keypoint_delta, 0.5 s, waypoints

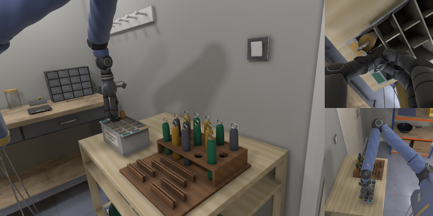R -275 296 974, 1 100 5, 0 5 -100, 15, tips 0 -19 177, 15 18 178, -15 19 178. Base. Camera 432, -3 28 96, 100 10 0

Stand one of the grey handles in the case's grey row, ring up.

R500501500501499511501500490t500495500i500505500m500505500 B500500500
